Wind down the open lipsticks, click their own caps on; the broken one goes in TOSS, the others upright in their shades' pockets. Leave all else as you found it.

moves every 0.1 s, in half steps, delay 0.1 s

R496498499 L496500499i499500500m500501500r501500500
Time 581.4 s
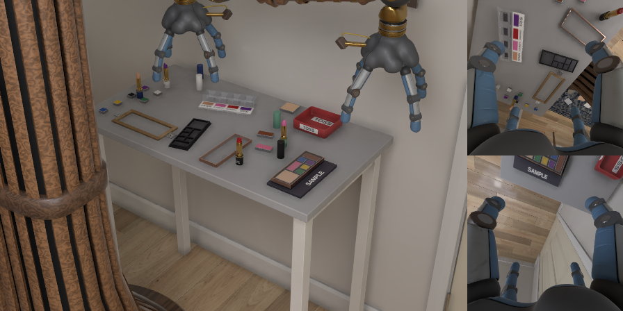C532 R583694612502600502589497546195t500390679i609500679m500609679r391500679e483630647 L465704692503600499563497422195t500610679i610500679m500390679r390500679e358642706

L497504503503500497500t500494500i494500500m500506500r506500500
L501502513504498491500t500488500i488500500m500512500r512500500
L502502525508498483500t500489500i489500500m500511500r512500500
L506504536512498474500t500491500i489500500m500511500r511500500
L508504543513496470500t500494500i489500500m500511500r511500500e466496504
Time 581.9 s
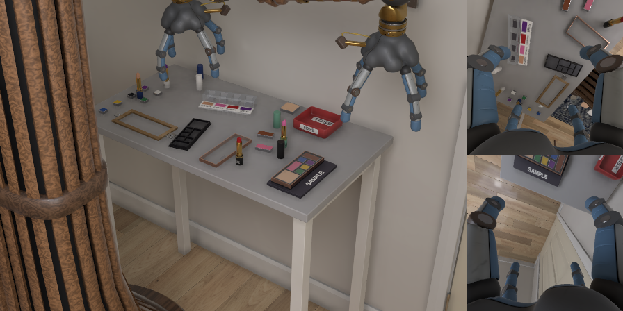C532 R583694612502600502589498546195t500390679i609500679m500609679r391500679e483630648 L467704697512599503563495423175t500598679i597500679m500403679r403500679e354643705

L510504546513496470500t500495500i489500500m500511500r511500500e466494504
L509502539512496474500t500494500i489500500m500511500r511500500e475496502
L506502528511498480500t500493500i489500500m500511500r511500500
L501502515507500487500t500492500i489500500m500511500r511500500
Lt500492500i489500500m500511500r511500500
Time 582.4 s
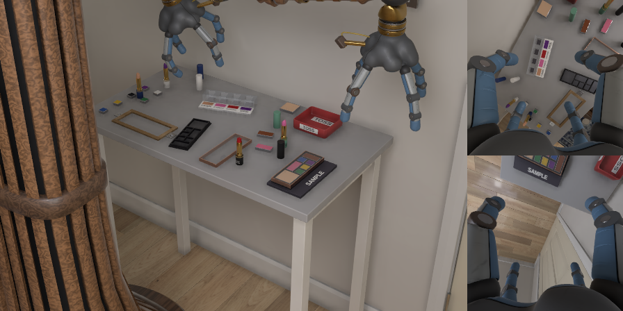C532 R583694612502600502589498546195t500390679i609500679m500609679r391500679e483630648 L471704708534593514564488424148t500587679i580500679m500420679r420500679e341643703

Lt500491500i488500500m500512500r512500500
Lt500491500i488500500m500512500r512500500
Lt500491500i488500500m500512500r512500500
Lt500491500i488500500m500512500r512500500
Lt500489500i488500500m500512500r512500500
